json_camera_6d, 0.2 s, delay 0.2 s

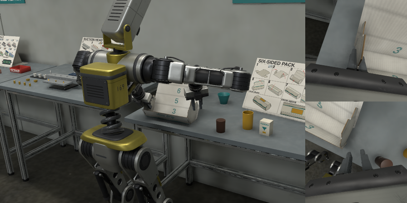R 223 28 1777, 13 77 62, 98 -20 5, 24. L -19 28 2013, 40 52 76, 83 14 -53, 1. Base. Camera 1545, -6 -94 -33
{"right": {"position": [0.223, 0.028, 1.777], "rotation": [-0.161, -0.603, 0.781, 0.978, -0.201, 0.047], "gripper": 0.024}, "left": {"position": [-0.019, 0.028, 2.013], "rotation": [0.382, -0.843, 0.379, 0.834, 0.138, -0.534], "gripper": 0.001}, "base": [0.000, 0.000, 0.000]}

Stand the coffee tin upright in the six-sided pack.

{"right": {"position": [0.246, 0.030, 1.764], "rotation": [-0.396, -0.439, 0.807, 0.915, -0.261, 0.307], "gripper": 0.058}, "left": {"position": [-0.019, 0.029, 2.014], "rotation": [0.385, -0.841, 0.380, 0.834, 0.141, -0.533], "gripper": 0.000}, "base": [0.000, 0.000, 0.000]}
